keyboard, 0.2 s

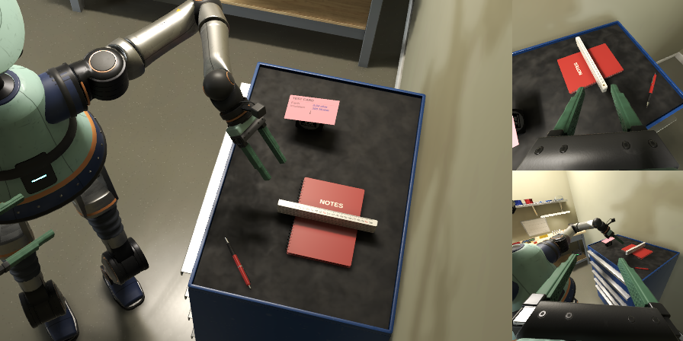R -390 1174 638, 68 16 71, 68 23 -70, 80. L 69 1360 878, 54 70 -46, -58 -8 -81, 50. Camera 1490, 2 84 54, 100 -2 0

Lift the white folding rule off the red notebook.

L> d28 f19 s21 i2 q8
